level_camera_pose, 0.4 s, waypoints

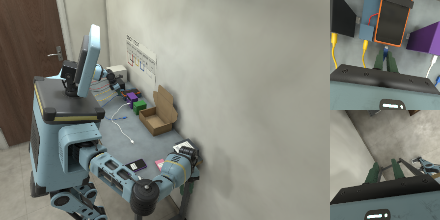R 176 941 659, 8 96 -26, -96 0 -28, 36. L -315 997 1622, 30 93 18, 52 0 -85, 11. Base. Camera 1907, 4 57 82, 100 -7 0
R544735415508596474404500472036 L421749655530593518552500415011 B500500500

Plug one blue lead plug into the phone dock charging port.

R544735415508596474404500471036 L423749657530594519553500415000
